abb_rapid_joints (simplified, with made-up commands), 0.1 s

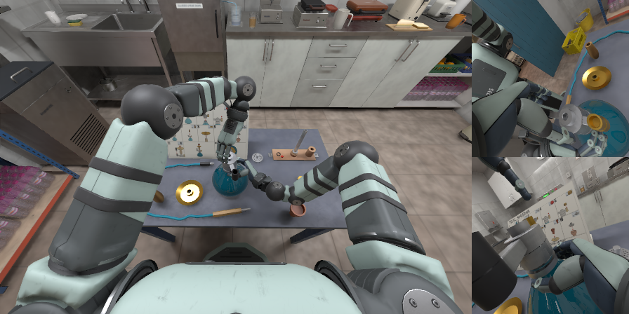R joints 88 20 21 108 -68 31 -24, 462 22 844, 9 97 -22, 100 -9 0, 51, tips 14 10 105, 19 69 105, 5 77 106, -9 86 101. L joints 119 -13 20 56 -50 -106 -129, 463 31 971, 0 0 -100, 90 -44 0, 78, tips 13 6 104, 17 -84 105, 3 -85 105, -11 -85 102. Torso joints 683. Base. Head 0 55. Camera 127 -1 1406, 57 0 -82, 0 -100 0
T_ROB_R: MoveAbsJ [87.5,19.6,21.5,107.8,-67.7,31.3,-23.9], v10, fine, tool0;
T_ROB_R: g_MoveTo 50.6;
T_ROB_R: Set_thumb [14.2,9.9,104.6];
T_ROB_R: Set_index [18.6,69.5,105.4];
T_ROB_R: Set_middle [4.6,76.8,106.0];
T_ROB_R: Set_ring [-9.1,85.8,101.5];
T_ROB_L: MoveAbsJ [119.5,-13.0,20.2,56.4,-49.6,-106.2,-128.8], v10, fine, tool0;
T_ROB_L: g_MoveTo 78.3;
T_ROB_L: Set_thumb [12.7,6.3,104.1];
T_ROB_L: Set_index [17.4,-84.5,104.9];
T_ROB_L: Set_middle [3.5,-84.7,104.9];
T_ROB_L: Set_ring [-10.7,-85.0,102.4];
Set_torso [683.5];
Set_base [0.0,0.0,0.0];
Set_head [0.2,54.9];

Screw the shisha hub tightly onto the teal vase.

T_ROB_R: MoveAbsJ [87.1,19.4,21.4,107.6,-67.8,31.3,-24.5], v40, fine, tool0;
T_ROB_R: g_MoveTo 35.1;
T_ROB_R: Set_thumb [6.1,37.4,97.6];
T_ROB_R: Set_index [20.0,54.9,103.6];
T_ROB_R: Set_middle [3.2,65.0,105.3];
T_ROB_R: Set_ring [-9.9,81.3,102.1];
T_ROB_L: MoveAbsJ [119.7,-10.4,23.5,57.3,-43.7,-104.5,-124.9], v150, fine, tool0;
T_ROB_L: g_MoveTo 78.5;
T_ROB_L: Set_thumb [12.5,6.2,104.0];
T_ROB_L: Set_middle [3.4,-84.5,104.9];
T_ROB_L: Set_ring [-10.0,-84.8,102.3];
